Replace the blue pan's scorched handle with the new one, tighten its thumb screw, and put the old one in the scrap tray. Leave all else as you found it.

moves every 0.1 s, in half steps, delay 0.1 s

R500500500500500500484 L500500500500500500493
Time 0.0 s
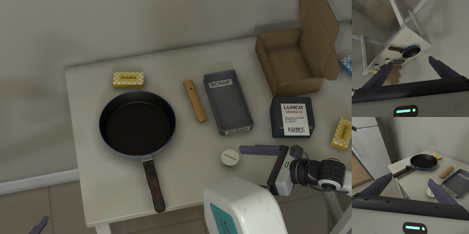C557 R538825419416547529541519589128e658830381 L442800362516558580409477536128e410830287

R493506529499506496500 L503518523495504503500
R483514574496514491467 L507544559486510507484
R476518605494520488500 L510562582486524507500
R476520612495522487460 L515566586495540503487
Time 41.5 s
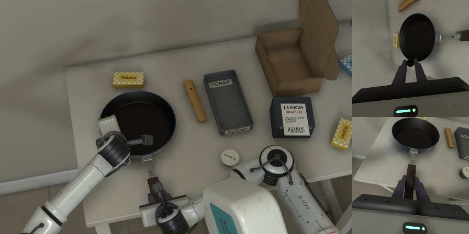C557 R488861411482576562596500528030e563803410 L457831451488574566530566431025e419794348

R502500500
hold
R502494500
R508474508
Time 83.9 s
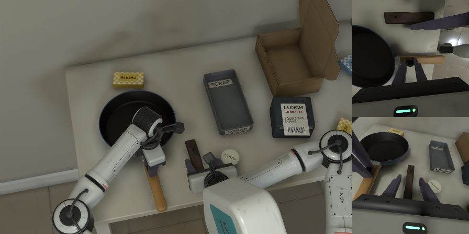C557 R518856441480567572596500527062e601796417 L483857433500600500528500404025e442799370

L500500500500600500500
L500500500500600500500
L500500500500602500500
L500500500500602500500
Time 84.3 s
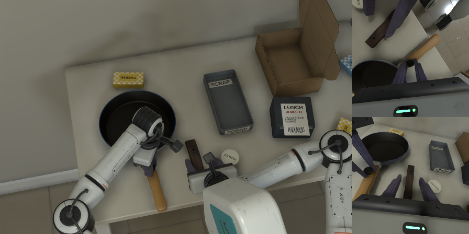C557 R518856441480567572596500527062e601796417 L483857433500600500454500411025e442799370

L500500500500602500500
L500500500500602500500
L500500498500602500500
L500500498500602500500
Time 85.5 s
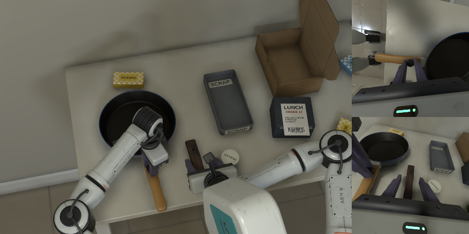C557 R518856441480567572596500527062e601796417 L483857433500600500465500594025e442800370

L498500500500602500500
L498500500500600500500
L500500500500600500500
L500500500500602500500
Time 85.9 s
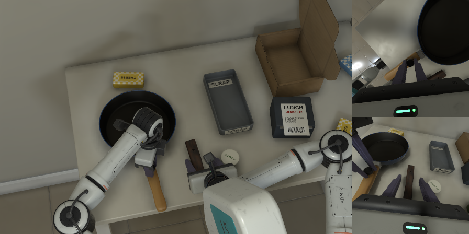C557 R518856441480567572596500527062e601796417 L483857432500600500539500592025e442801370

L500500502500602500500
L500500502500600500500
L500500502500588500500
L500500502500574500500
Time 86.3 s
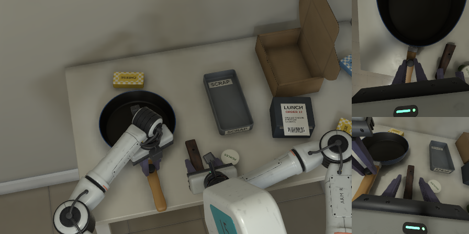C557 R518856441480567572596500527062e601796417 L483857432500600500590500543025e442801370

L500500502500562500500
L502500500500552500500
L502500500500544500500
L504500501500538500500
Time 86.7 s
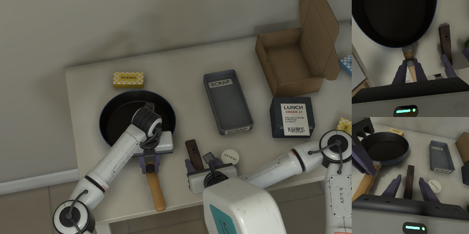C557 R518856441480567572596500527062e601796417 L482857432500600500600500506025e442801370

L504500501500524500500
hold
hold
hold
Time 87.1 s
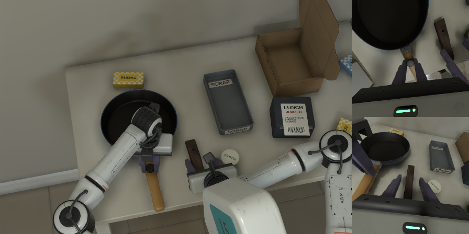C557 R518856441480567572596500527062e601796417 L482857433500600500600500497025e442801370

R500500500500500500496 L504500499500504500520
hold
hold
hold
hold
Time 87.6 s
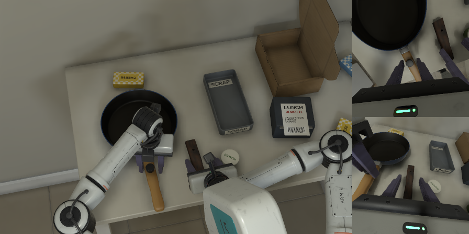C557 R518856441480567572596500527062e601796417 L483857433500600500600500496045e442801370

hold
hold
hold
L498494500500500500503
L494464501504500501500
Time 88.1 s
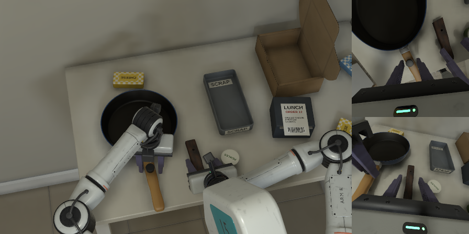C557 R518856441480567572596500527058e601796417 L483857433500600500600500495045e442801370

L485434501512500503515
L467434503530500505500
L445448506547500509513
L433456505555500509500
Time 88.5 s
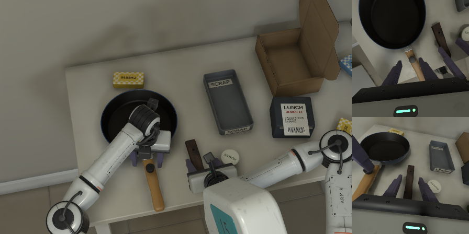C557 R518856441480567572596500527058e601796417 L477845433497599517600504496071e432795362

L435454506555500509507
L436452504555500509500
L442456503554500508500
L465474500532500505500
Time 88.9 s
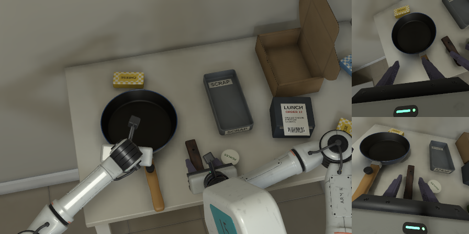C557 R518856441480567572596500527058e601796417 L463834434490582556599512499080e416797343

L490492500510500502500
L500500502
hold
hold
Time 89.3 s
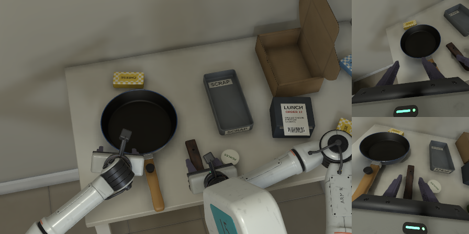C557 R518856441480567572596500527058e601796417 L460832434489576564599514501080e414798341

hold
R494518517
R490538533e495516503
R490546537e491520502
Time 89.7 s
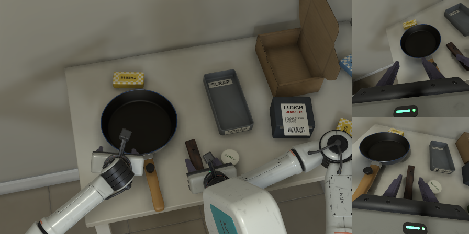C557 R517859443480567572596500527058e600798418 L460832434489576564599514501080e414798341

R489540532e493520503
R491524521500498500500 L500500500
hold
hold
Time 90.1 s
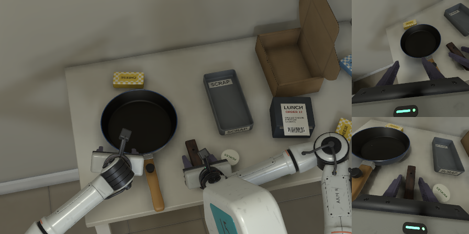C557 R515866449480567572596500528058e599800418 L460832434489577563599514501080e414797341

R500500498500500500460
R500500500500500500460
R500500500500500500460
hold
R500500500500500500460
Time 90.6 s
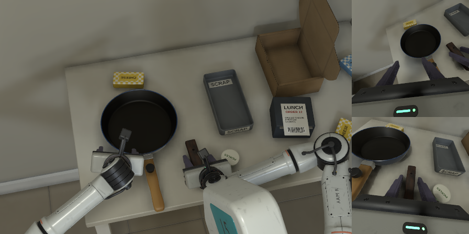C557 R516866449480567572596500528030e600800418 L460832434489577563599514501080e414797341

R500500500500500500469
hold
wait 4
R501460504
R506422512
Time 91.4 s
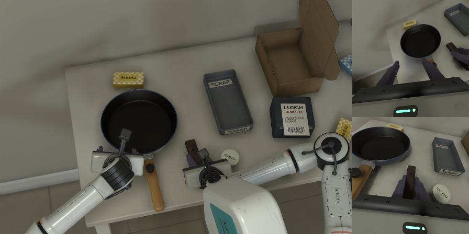C557 R516863449480567572596500528030e600799418 L460832434489577563599514501080e414798341

R517420535
R529438562500502500500
R535452580e543476489
R538458585502502500500
